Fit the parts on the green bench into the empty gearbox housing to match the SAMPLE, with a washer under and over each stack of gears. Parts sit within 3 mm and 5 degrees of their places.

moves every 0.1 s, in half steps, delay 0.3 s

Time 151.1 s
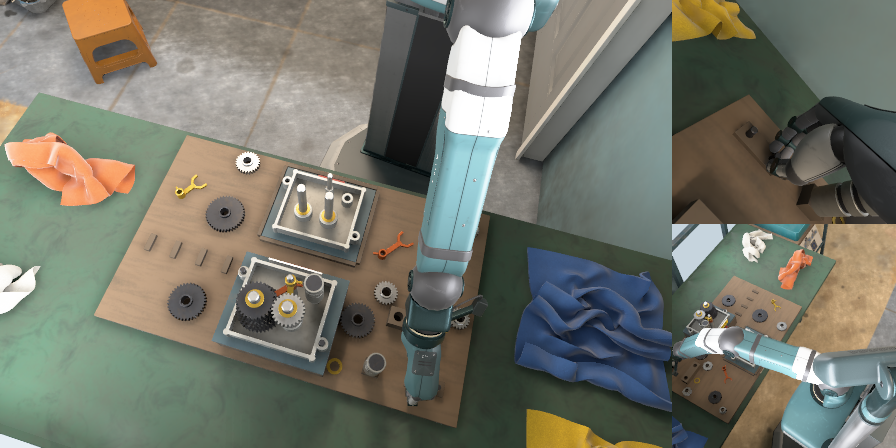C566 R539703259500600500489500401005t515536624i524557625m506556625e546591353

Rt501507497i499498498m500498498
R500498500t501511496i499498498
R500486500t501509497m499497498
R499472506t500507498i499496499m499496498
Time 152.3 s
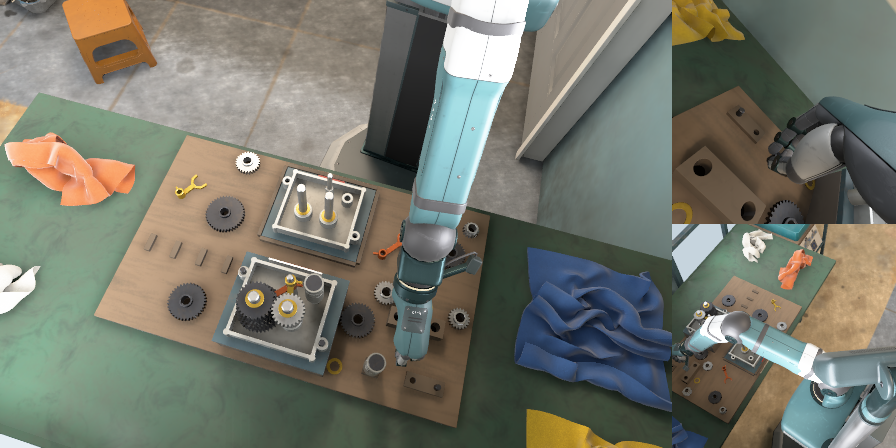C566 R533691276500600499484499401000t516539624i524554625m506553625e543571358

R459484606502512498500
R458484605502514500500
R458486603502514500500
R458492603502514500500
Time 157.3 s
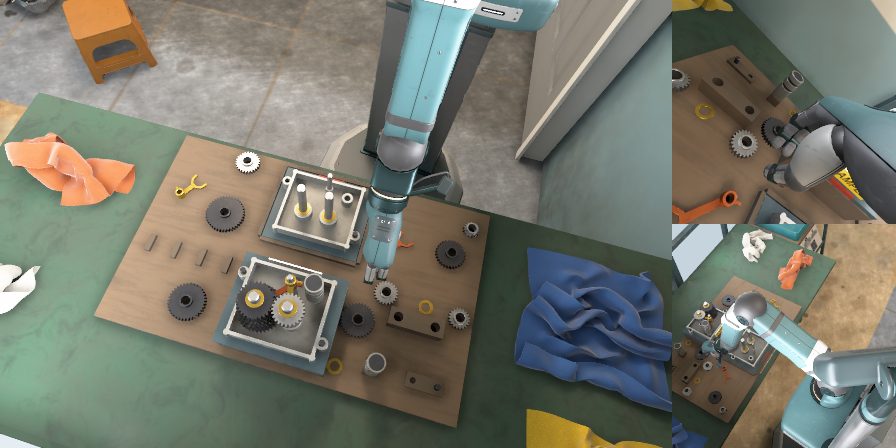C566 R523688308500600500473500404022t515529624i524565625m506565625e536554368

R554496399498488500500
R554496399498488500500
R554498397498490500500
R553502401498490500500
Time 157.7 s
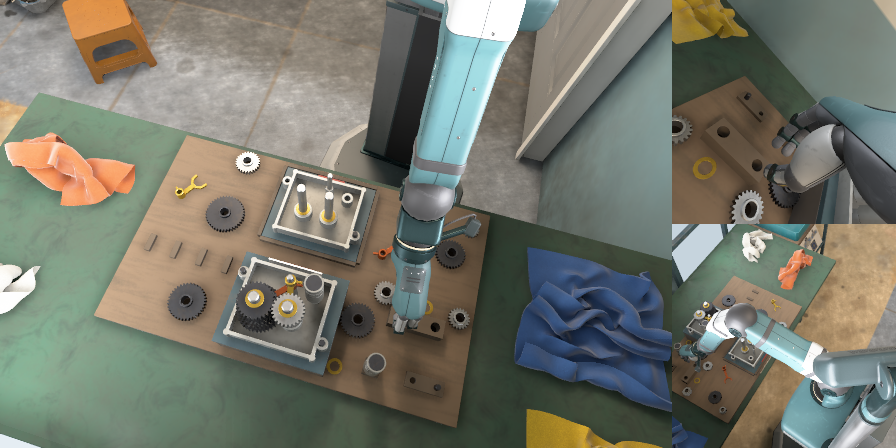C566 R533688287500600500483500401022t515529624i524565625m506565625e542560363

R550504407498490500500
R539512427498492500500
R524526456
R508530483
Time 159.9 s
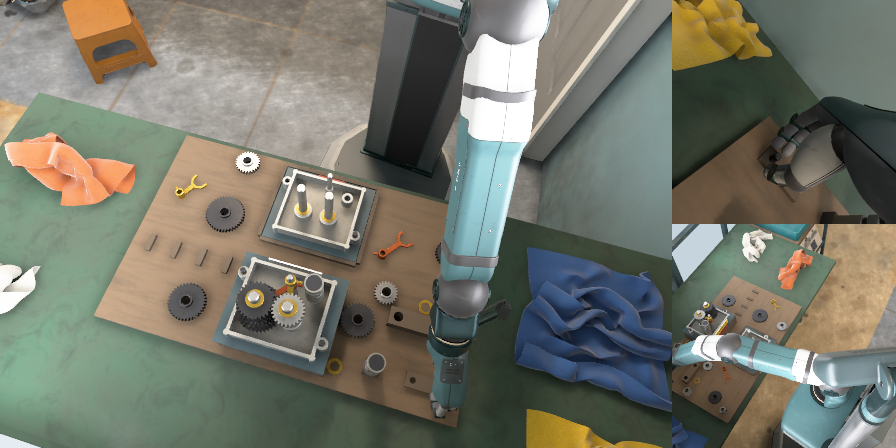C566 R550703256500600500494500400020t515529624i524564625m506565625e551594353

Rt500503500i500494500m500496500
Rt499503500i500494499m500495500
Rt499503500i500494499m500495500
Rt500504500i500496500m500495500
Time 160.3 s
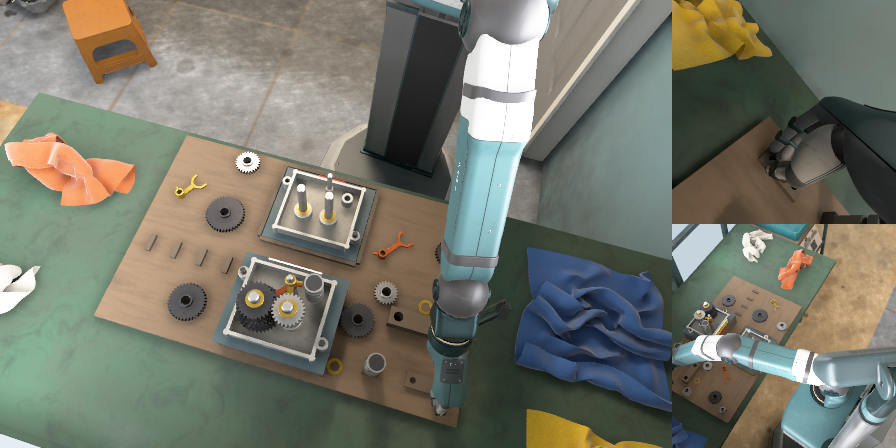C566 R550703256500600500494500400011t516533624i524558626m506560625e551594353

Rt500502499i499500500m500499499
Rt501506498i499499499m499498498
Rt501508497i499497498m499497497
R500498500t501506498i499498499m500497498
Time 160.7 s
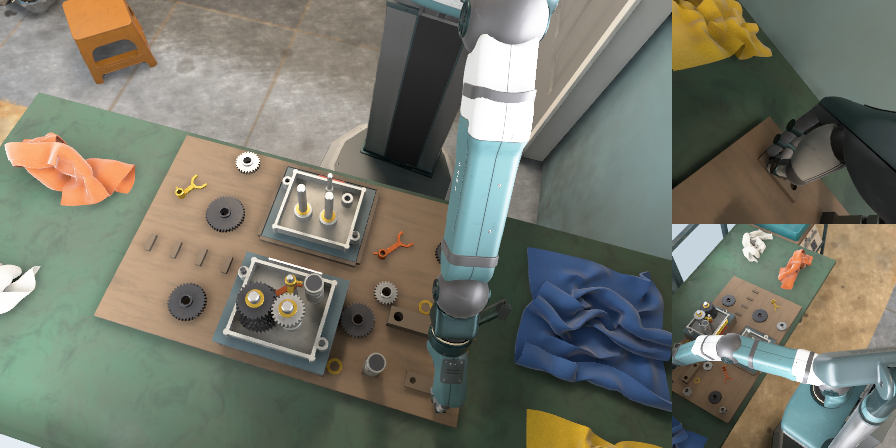C566 R550703256500600500494500400003t515536624i524552626m507555626e551594353

R500486500i499497499m500497499
R498470502t500504499
R491448514
R479434528500504500500t499504499
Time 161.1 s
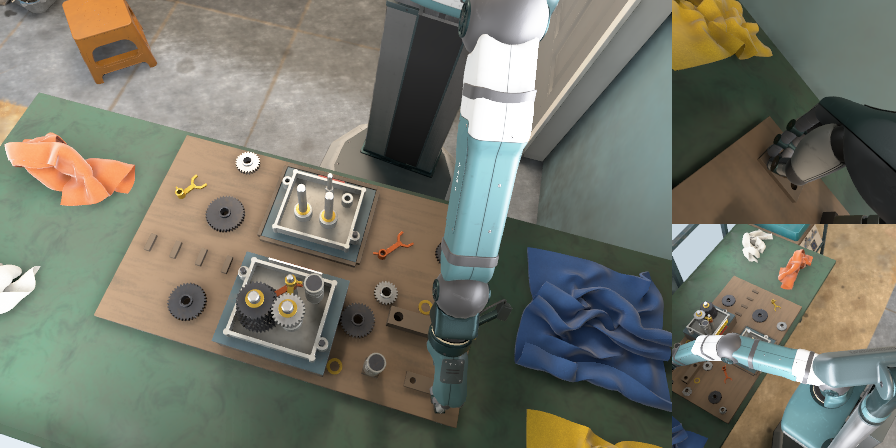C566 R550703256500600500494500400000t516538623i524551625m506556625e551594353

R464434551500506500500
R449444570502508500500t499505498m500496498
R442454583502510500500t500506498m500495498
R439464587502512498500t500507498
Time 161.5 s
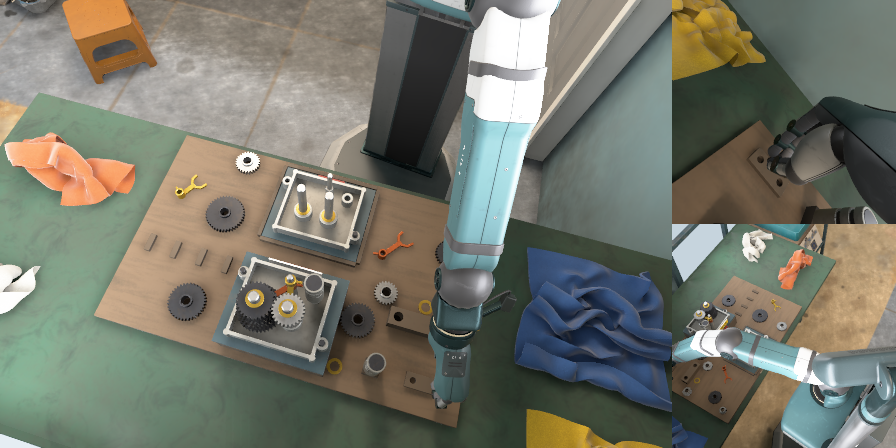C566 R548694259500600499494499400000t516538624i523551625m506555625e550583354

R437472588502514498500
R434476590502514500500
R434478592502514500500
R434478592502516500500
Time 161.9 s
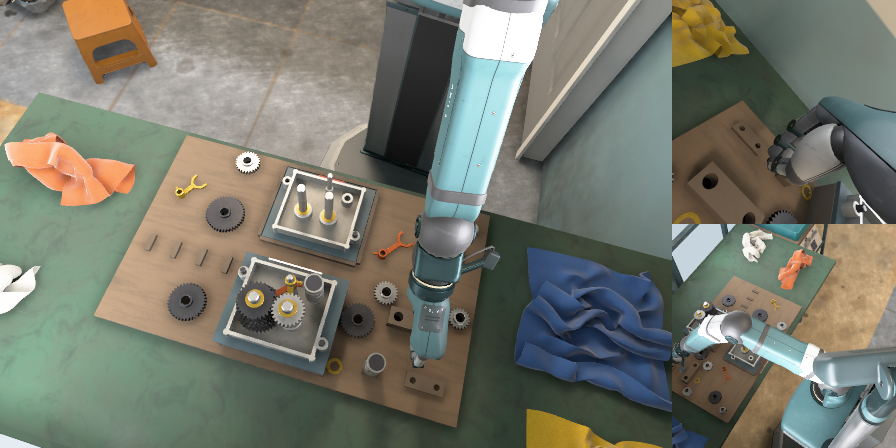C566 R537684274500600499487499401000t515538623i523551625m506555625e545564360

R434478590502516500500
R434478590502516500500
R434478592502518500500
R432478591500520500500
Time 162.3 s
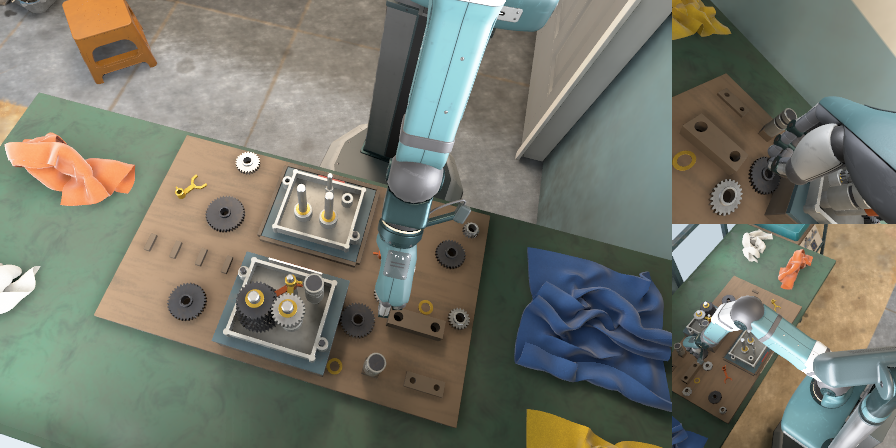C566 R525679293500600499476499403000t515538624i523551625m506555625e539552368

R432480591500520500500
R432480591502520500500
R434478592502522500500
R434476592502522500500
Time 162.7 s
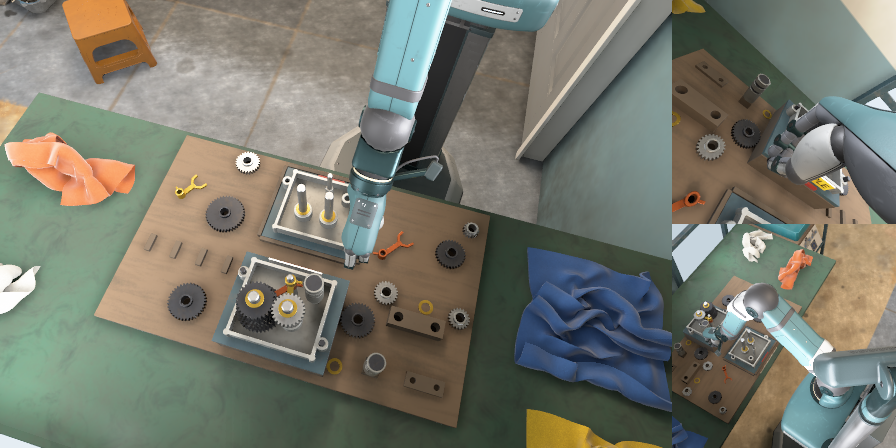C566 R512675311500600499464499407000t516538624i523551625m506555625e532544376

R434478592502524500500
R432484591502524500500
R432494591502526500500
R432510591502526500500
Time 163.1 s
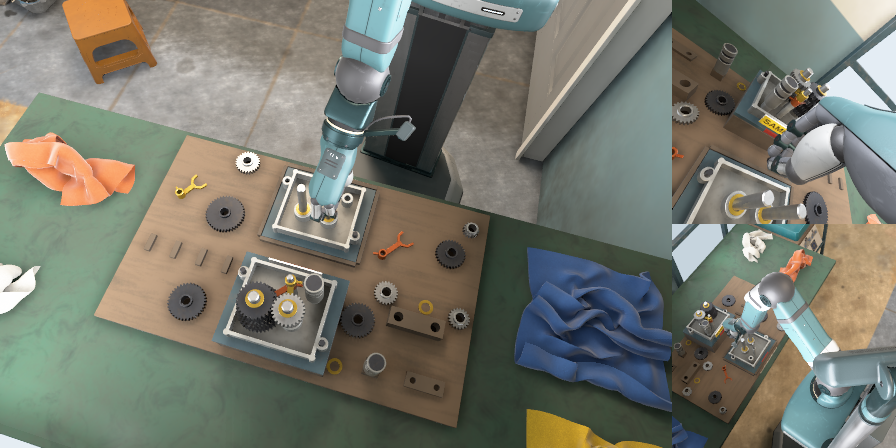C566 R499670329500600499451499413000t516538624i523551625m506555625e527537386

R438538582502524500500
R449564570502520500500
R463582547500514500500
R477586528500508502500
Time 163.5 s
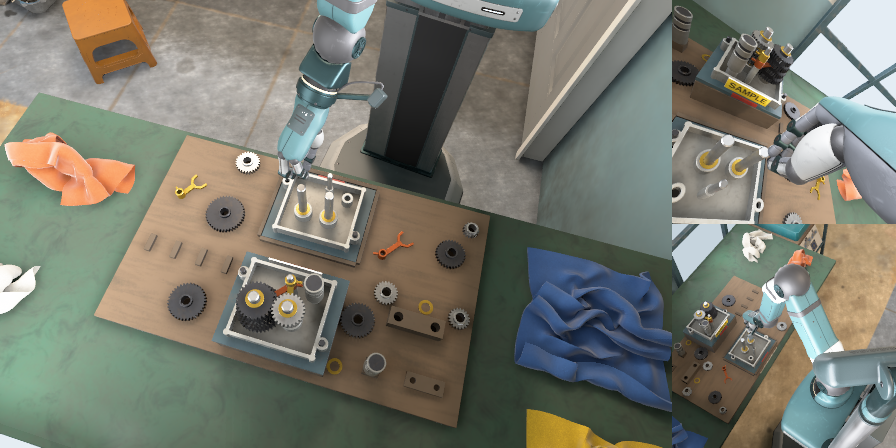C566 R488668345500600500438500421000t516538624i523551625m506555625e521533395

R489576514
R494558507
R497532503t499504499i500499500
R500510502500500500500t498503499
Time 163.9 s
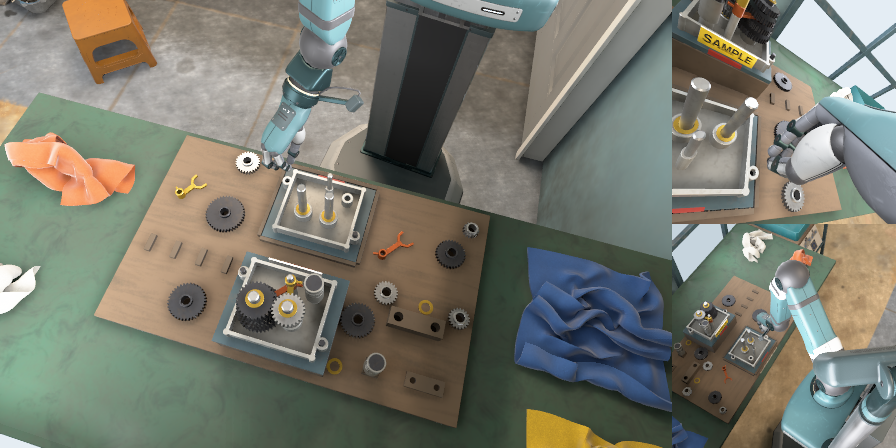C566 R480682357501600500429500430000t516538624i523551625m506555625e508544391

hold
Rm500496498
R500502500t499504499
R500508498
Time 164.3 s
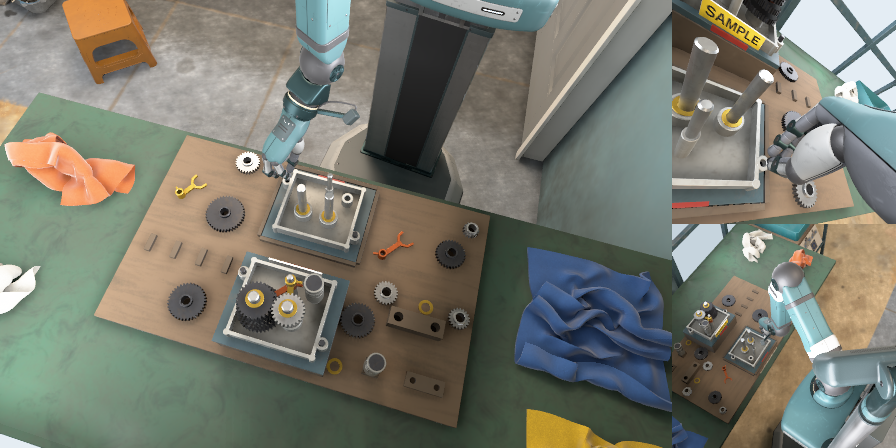C566 R479692358500600500428500430001t515538624i524551625m506555625e504552388

R499514496
R500516498
R500516500
R500512500
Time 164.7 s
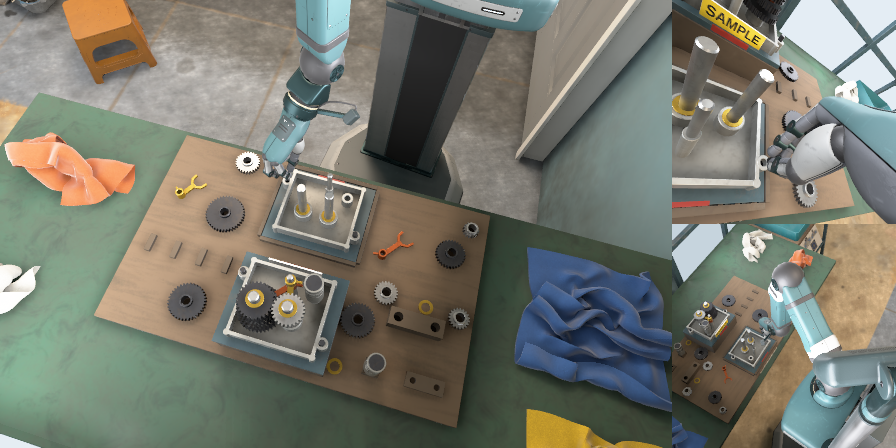C566 R479692358500600500428500430001t515537624i524551625m507555625e504552388

R500510500
R500506500
hold
hold
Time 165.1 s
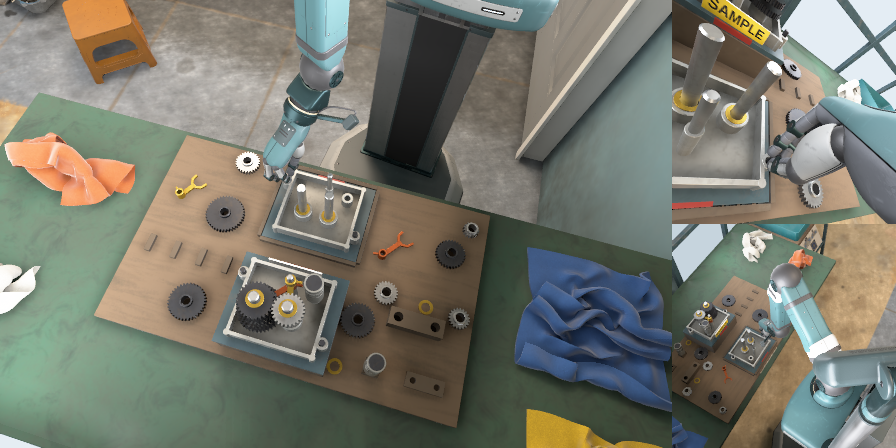C566 R479695358500600500428500430001t515537624i524551625m507555625e503555386

hold
R500506500
R500510500
R500510500
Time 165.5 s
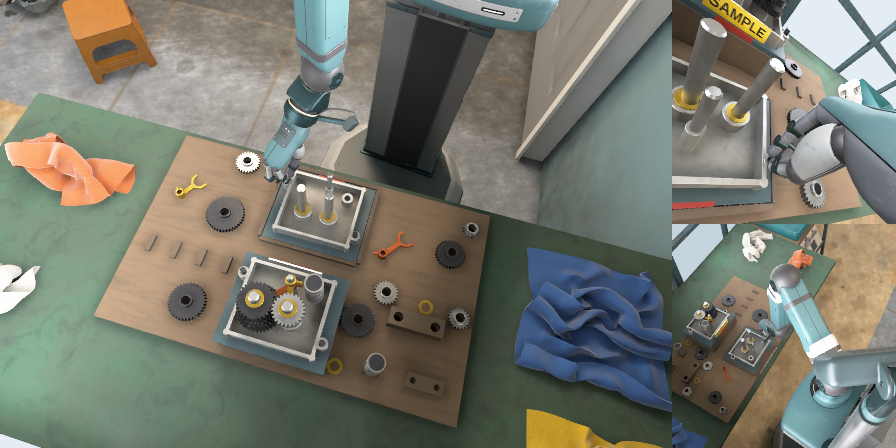C566 R479696358500600500428500430001t515537624i524551625m507555625e503556386

hold
hold
Rt500506498m499496498
Rt500504499i500500499m499497499
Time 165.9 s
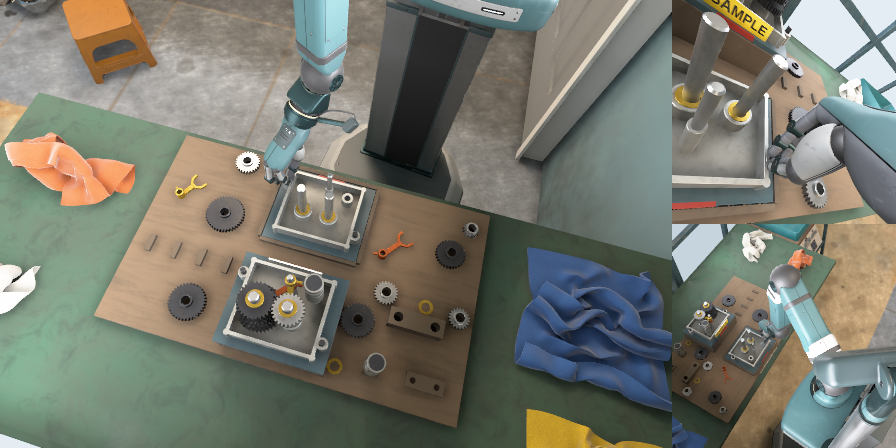C566 R479697357500600500428500430001t515537624i524551625m507555625e502557386

Rt500501500i500500499m500499500
Rt500498500i500501500m501501500
Rt500496500i500503501m501503500
R500500500t500495500i500505501m500505500
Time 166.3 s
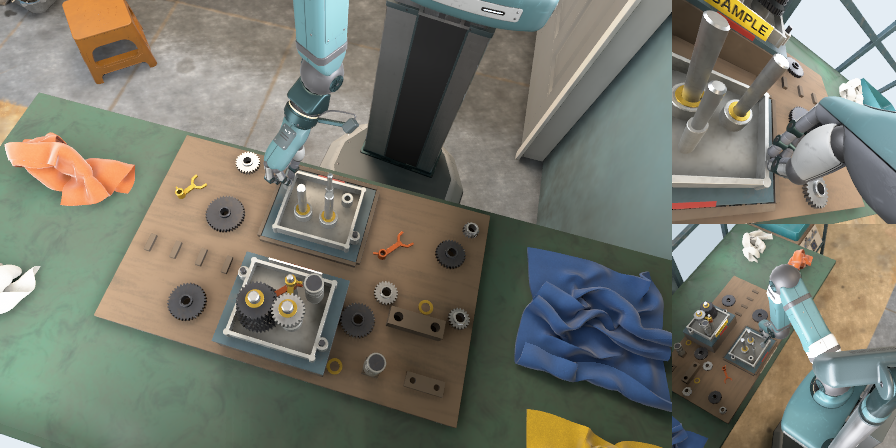C566 R479698357500600500428500430000t515538624i524551625m506555625e502557386

Rt500482500i500518500m500515499
Rt500485500i500524499m500517500
Ri500518499m500513500
Rt500497500i500507500m500505500
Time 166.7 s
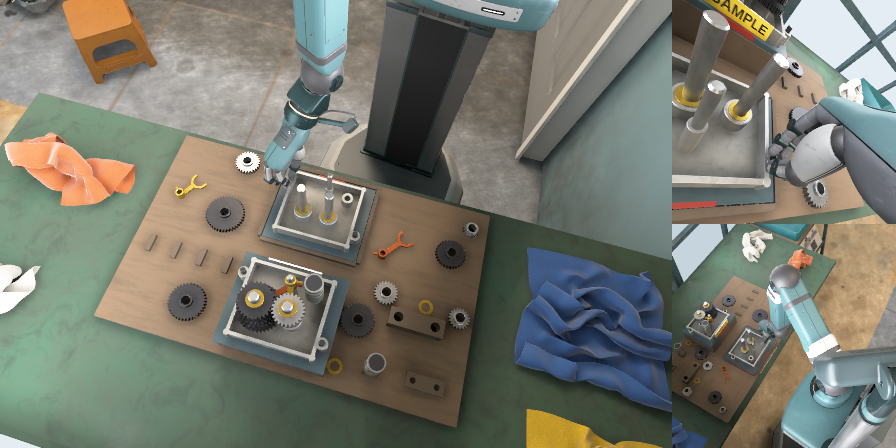C566 R479698358500600500428500430007t515534624i524554625m507558625e502557386

hold
hold
hold
R500496500
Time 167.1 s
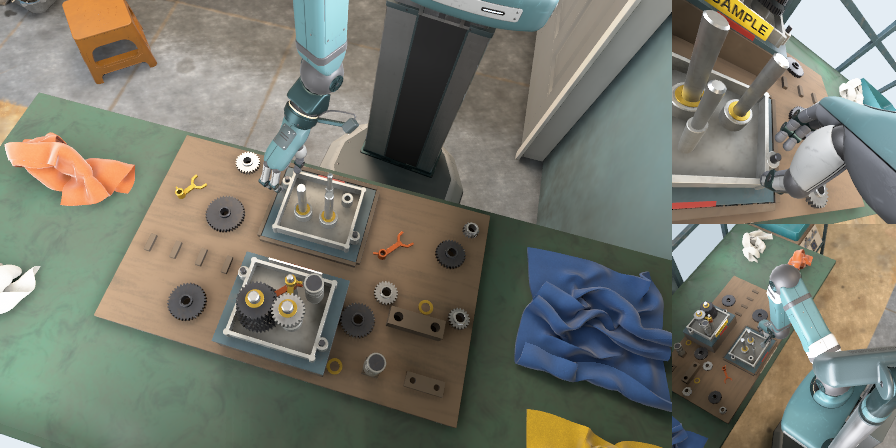C566 R479698358500600500428500430039t515520624i524575625m507574625e502557386

R500482500
R502464500
R509438498500498500500
R517418496500496500500
R540412489500490500500
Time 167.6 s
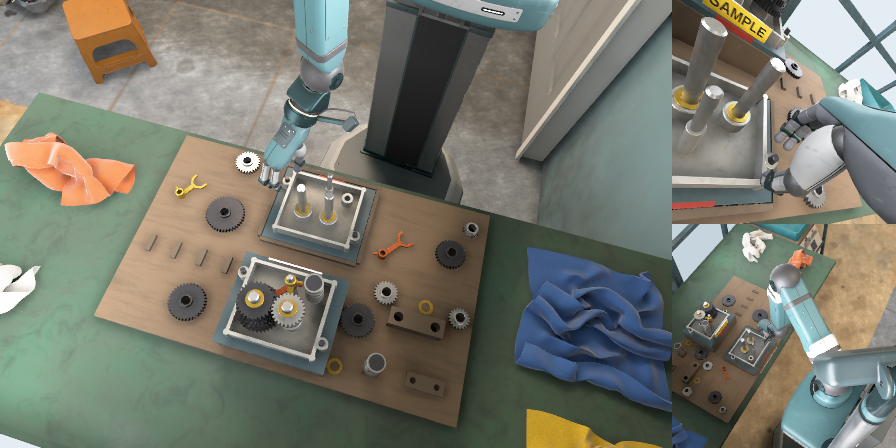C566 R479695358500600500428500430039t515520624i524574625m507574625e502556386

R563420484500484500500
R587444477500478500500
R600468474500474498500
R609492472500472498500
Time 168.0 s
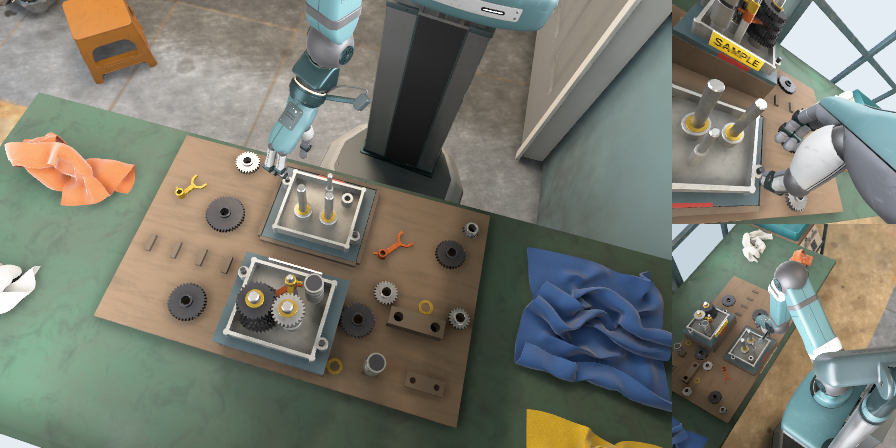C566 R484679356500600500432500427039t515520624i524574625m507574625e511542391

R612504468500470498500
R614512469500468498500
R614516469500468500500
R616518469498468500500
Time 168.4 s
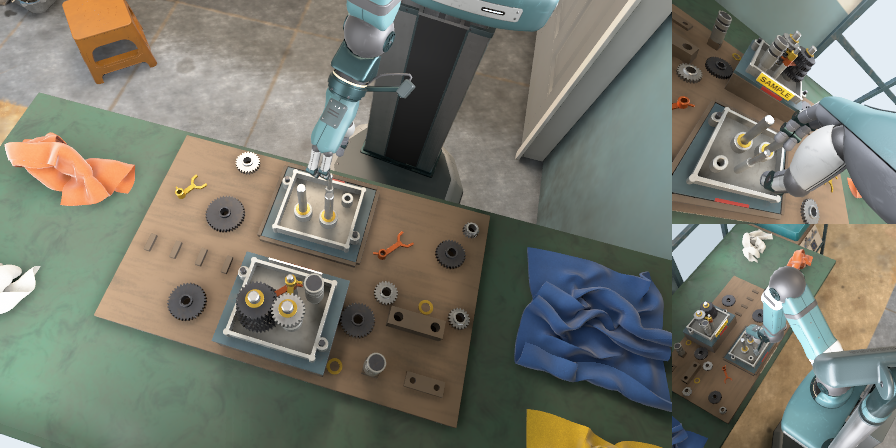C566 R504674352500600500446500416039t515520624i524574625m507574625e524534391

R618518469498466498500
R618516469500466498500
R618516469500466498500
R618516469498466498500
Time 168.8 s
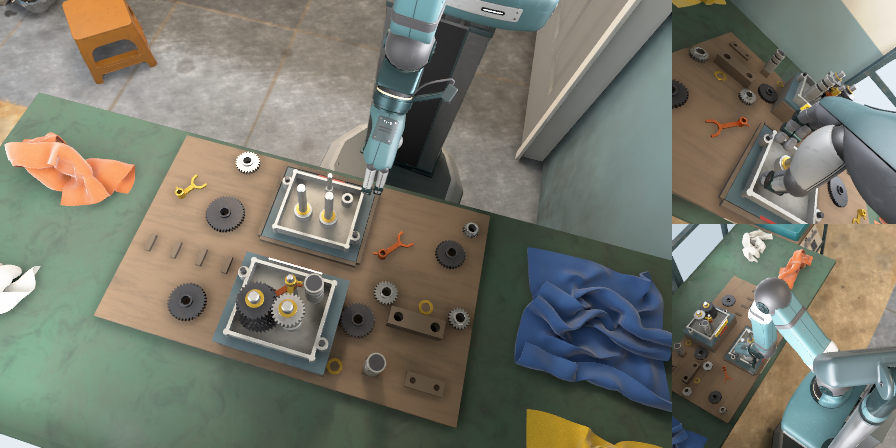C566 R526676346499600500466500406039t515520624i524574625m507574625e534536384

R618518469498468498500
R618520469500468498500
R615524471500468498500
R605534473498472500500
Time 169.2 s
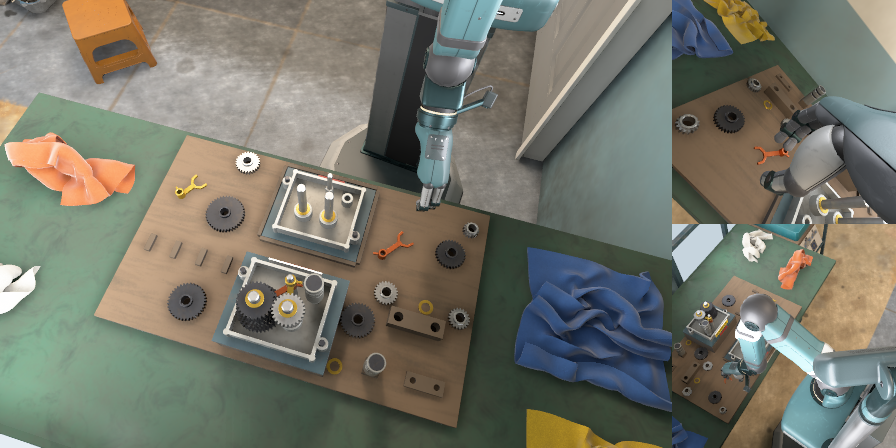C566 R548679340499600500490500401039t515520624i524574625m507574625e547538378

R591544478498478498500
R560550487500486498500
R530546495
R508530500
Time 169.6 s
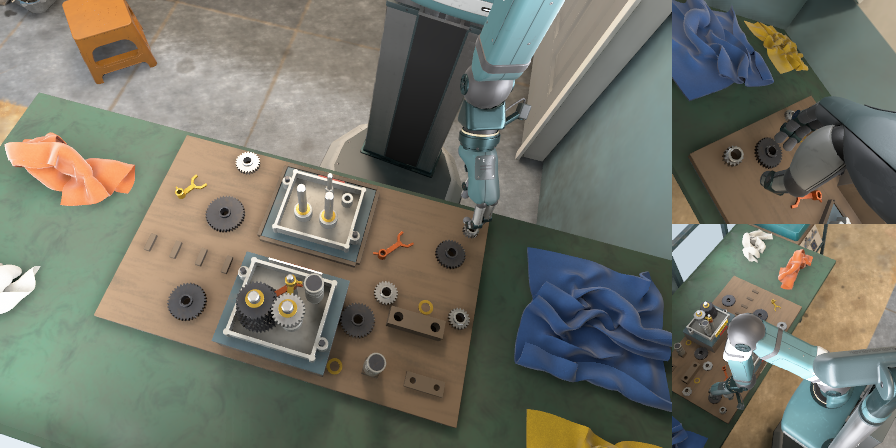C566 R569685335499600500510500401039t515520624i524574625m507574625e560543373

R504512501
hold
hold
R500522498
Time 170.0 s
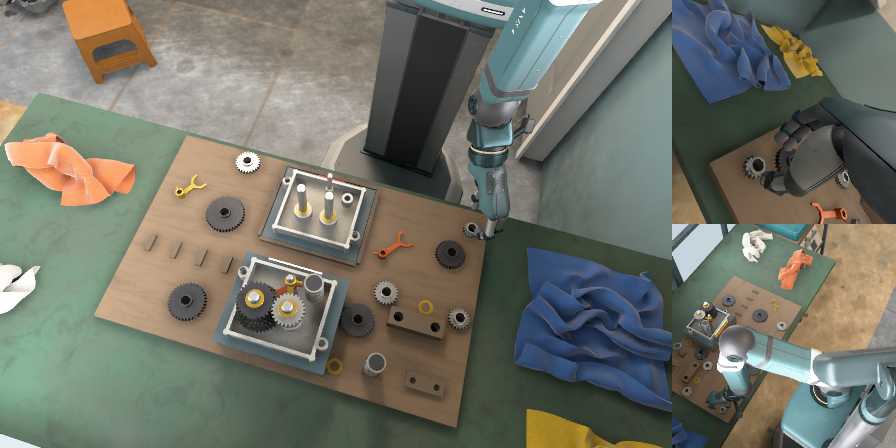C566 R574693333500600501514501401039t515520624i524574625m507574625e566552367

R500546498
R500558498
R500554500
R500540500
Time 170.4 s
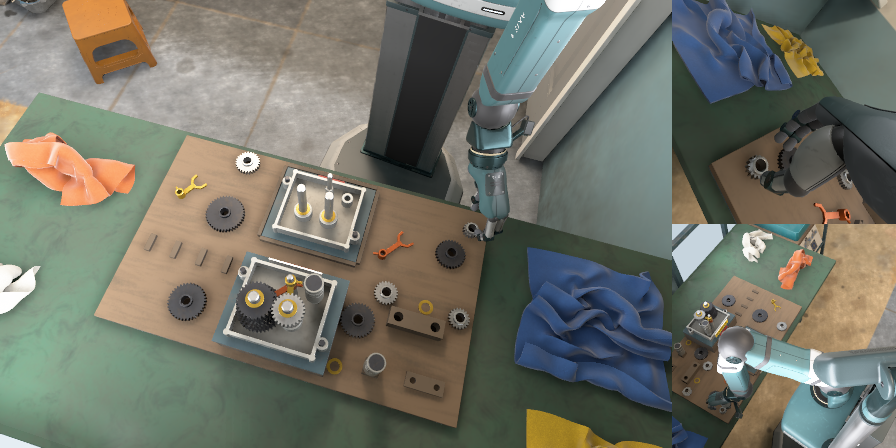C566 R575695333500600500514500401039t515520624i524574625m507574625e566553366

R500528500
R500514500
hold
hold
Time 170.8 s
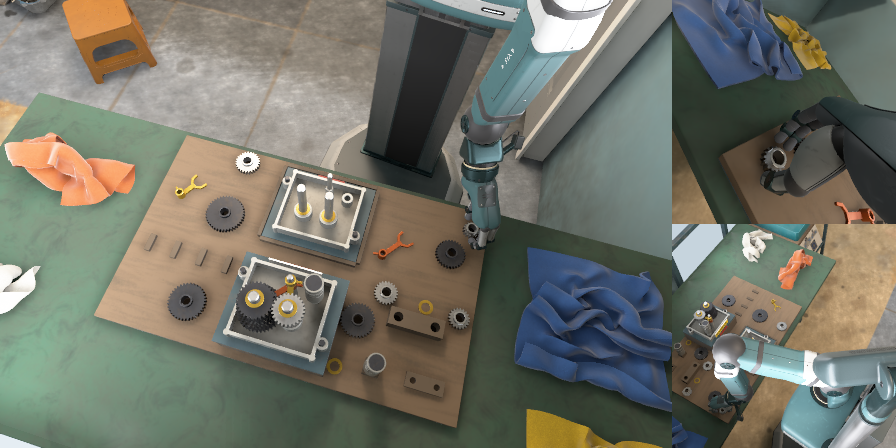C566 R575705333500600500514500401039t515520624i524574625m507574625e567564361

Rt500505500i500496500m500496500
hold
Ri500496500m500496500
Rt500505500i500496500m500496500
Rt500505500i500496501m500496501
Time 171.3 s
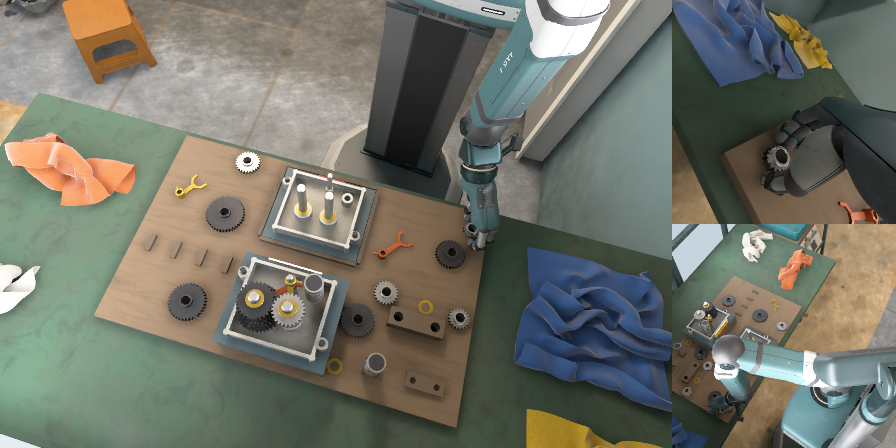C566 R575706333500600500514500401038t515520624i524574625m507573625e567565360

Rt500506499i500496500m500496500
Rt500507500i500495500m500495500
Rt500505500i500494500m500495500
Rt500499500m499500500
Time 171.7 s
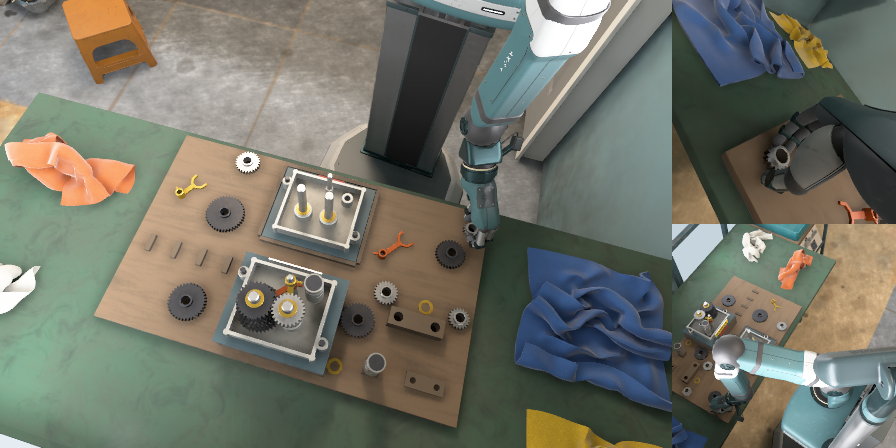C566 R575706333500600501514501401031t515522625i524568625m507568625e567565360

Rt500502500i500499500m500499500
Rt501509498i499497499m500496499
Rt501516496i499495498m500493497
R498502502t502520494i499492497m499491496
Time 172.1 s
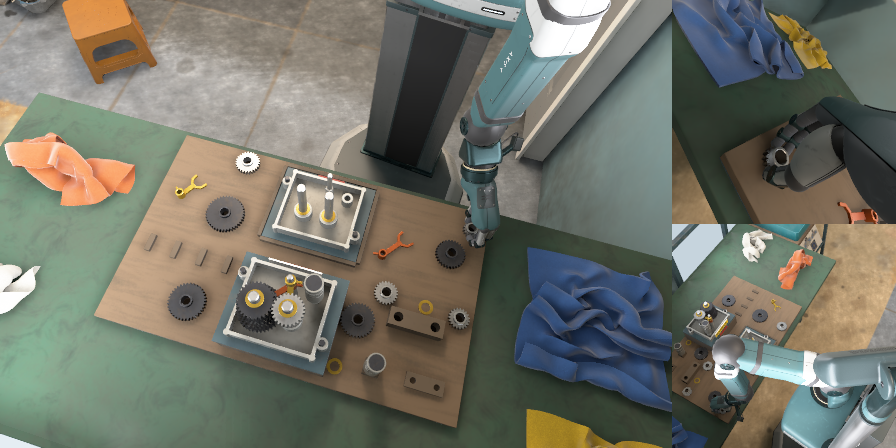C566 R575706333500600500514500401024t515525625i524563626m506565626e567565360

R498490500t502518495
R498474500i499491497
R487448501500502500500m500491497
R470430504500508500500
R446426504500514500500
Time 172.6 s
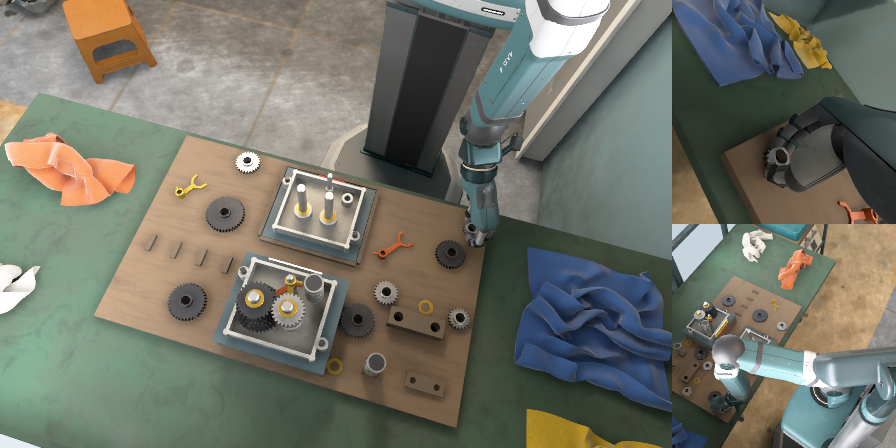C566 R575706333500600500514500401020t515528624i524563625m506564625e567565360

R425430503500520500500
R409440504500524500500
R401448504500526500500
R396454505500528500500
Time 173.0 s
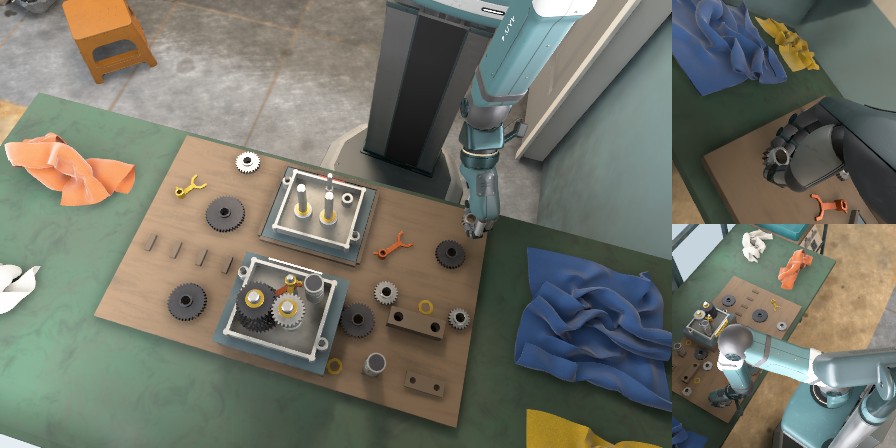C566 R569693334500600500509500400020t515528624i525563625m506563625e562552366

R394456505500528500500
R392458506500528500500
R392460506502528502500
R392460506502526502500
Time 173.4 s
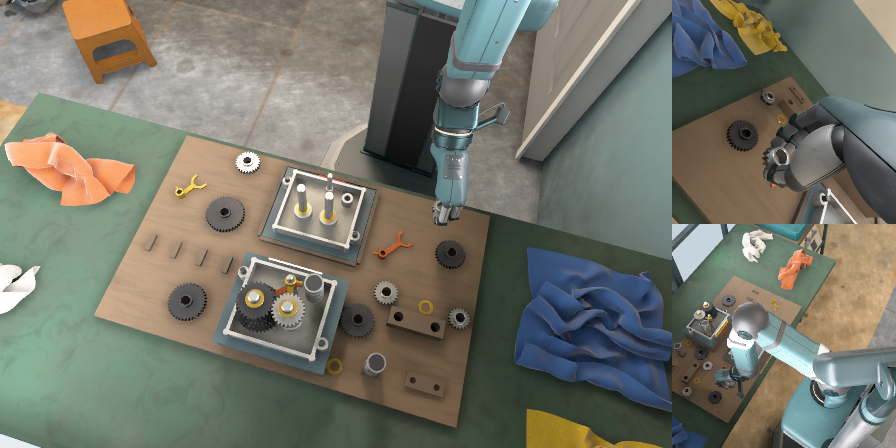C566 R551682334501600500491500400020t515528624i525563625m506563625e550542374

R392460506500526502500
R390462506500528502500
R390466508500526500500
R394476507502524500500
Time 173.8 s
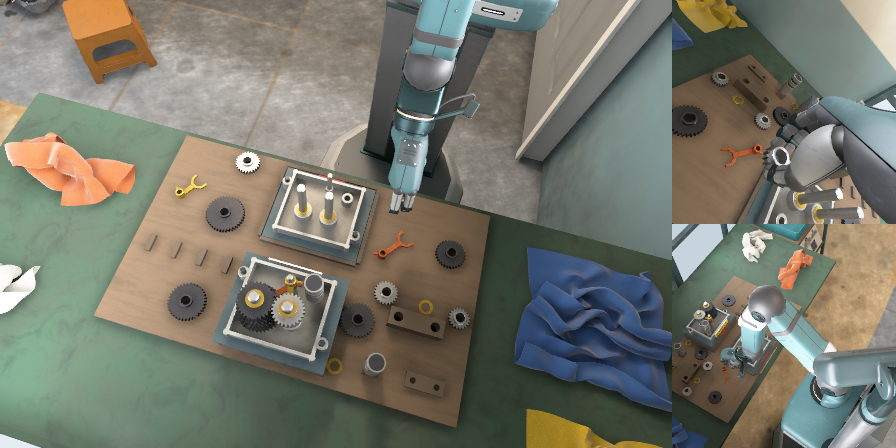C566 R530674335500600500472500404020t515528624i525563625m506563625e540535383

R404490507500522500500
R433512505500514502500
R464530504500506502500
R485526503
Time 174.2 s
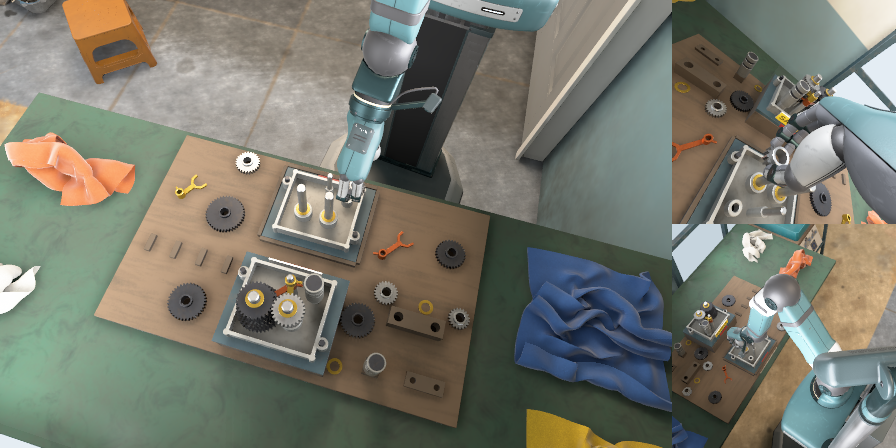C566 R509667336501600500455500411020t515528624i525563625m506563625e532531390

hold
R498500502
hold
hold
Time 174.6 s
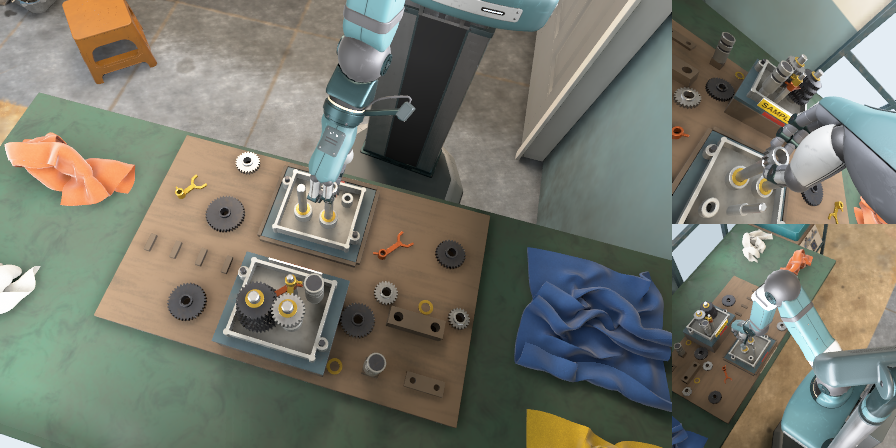C566 R501671337500600500449500414020t515528624i525563625m506563625e527535389

R500508500
R498516500
R498524500
R500532500
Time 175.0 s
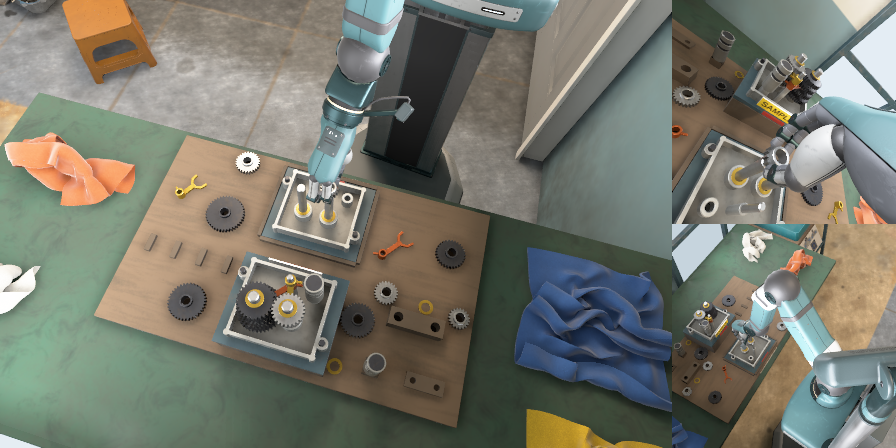C566 R500671337500600500449500414020t515528624i525563625m506563625e526535388

R500554500
R500578500
R500592500
R500588502
